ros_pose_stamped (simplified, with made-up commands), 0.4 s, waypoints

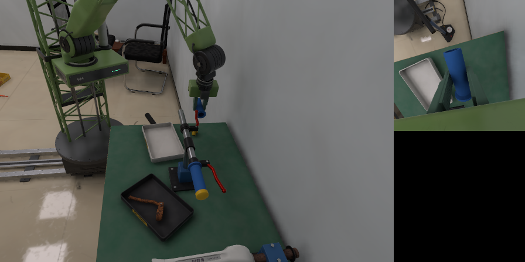R 819 185 124, -13 8 -99, 53 85 0, 30. Camera 1390 -451 694, -52 58 -63, 68 73 12
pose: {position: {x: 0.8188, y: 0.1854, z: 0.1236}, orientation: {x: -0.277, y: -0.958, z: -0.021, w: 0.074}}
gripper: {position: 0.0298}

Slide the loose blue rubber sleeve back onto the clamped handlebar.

pose: {position: {x: 0.7836, y: 0.0988, z: 0.1732}, orientation: {x: -0.270, y: -0.952, z: -0.037, w: 0.137}}
gripper: {position: 0.0000}
